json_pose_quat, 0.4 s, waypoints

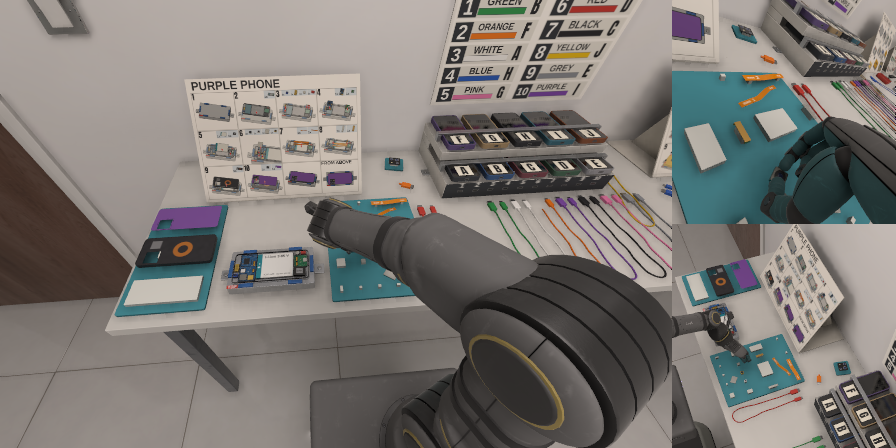R 411 65 34, 18 13 -98, 43 -90 -4, 4, tips 15 26 90, 15 49 92, 5 37 58. Base. Head -5 48. Camera 18 152 556, 67 -6 -74, -9 -100 0
{"arm": {"position": [0.411, 0.065, 0.034], "rotation": [0.044, -0.970, -0.218, -0.100], "gripper": 0.004, "thumb": [0.015, 0.026, 0.090], "index": [0.015, 0.049, 0.092], "middle": [0.005, 0.037, 0.058]}, "base": [0.000, 0.000, 0.000], "head": [-0.086, 0.838]}

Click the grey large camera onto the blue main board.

{"arm": {"position": [0.389, 0.178, 0.040], "rotation": [0.071, -0.889, -0.443, -0.092], "gripper": 0.000, "thumb": [0.015, 0.028, 0.090], "index": [0.015, 0.046, 0.090], "middle": [0.005, 0.037, 0.057]}, "head": [-0.088, 0.837]}
